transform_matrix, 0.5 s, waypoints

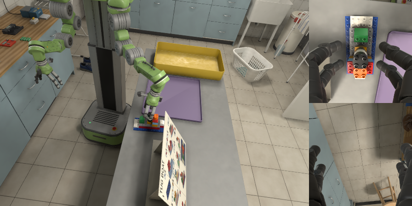R 428 -166 107, 0 0 -100, 0 100 0, 126, tips 18 -74 147, 18 74 147, -18 74 147, -18 -74 147. L 492 513 128, 5 -18 -98, -98 -20 -1, 59, tips 18 37 146, 18 -37 147, -18 -37 147, -18 37 147. Base. Camera 1300 673 1044, -69 -11 -71, -24 97 8
right matrix: -1.000 0.000 -0.002 0.428 0.000 1.000 -0.001 -0.166 0.002 -0.001 -1.000 0.107; gripper: 0.126; thumb: 0.018 -0.074 0.147; index: 0.018 0.074 0.147; middle: -0.018 0.074 0.147; ring: -0.018 -0.074 0.147
left matrix: 0.193 -0.980 0.049 0.492 -0.963 -0.199 -0.180 0.513 0.186 -0.013 -0.983 0.128; gripper: 0.059; thumb: 0.018 0.037 0.146; index: 0.018 -0.037 0.147; middle: -0.018 -0.037 0.147; ring: -0.018 0.037 0.147
base: 0.000 0.000 0.000

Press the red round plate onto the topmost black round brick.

left matrix: 0.044 -0.999 0.015 0.428 -0.995 -0.046 -0.089 0.502 0.090 -0.011 -0.996 0.143; gripper: 0.028; thumb: 0.018 0.023 0.147; index: 0.018 -0.023 0.147; middle: -0.018 -0.023 0.147; ring: -0.018 0.023 0.147
